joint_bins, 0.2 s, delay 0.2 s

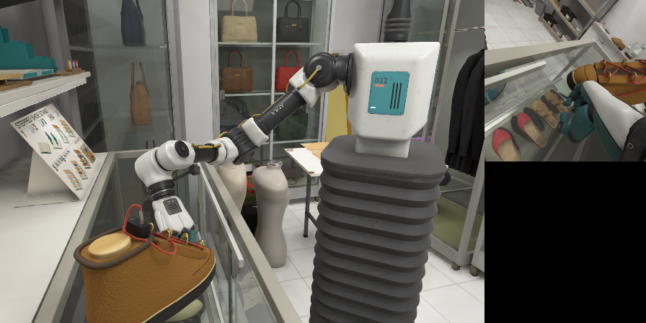R joints 16 44 87 76 -85 -61, 444 -400 -4, -1 0 -100, 48 88 0, 6, tips 18 33 106, 18 64 107, 7 44 72, -10 41 64, -22 39 57. Torso joints 407. Base. Camera 998 20 446, -86 -41 -31, -43 90 0

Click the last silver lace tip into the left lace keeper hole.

142 122 112 124 115 127 13 128 128 128 128 126 128 128 128 128 128 127 129 128 128 128 128 128 128 128
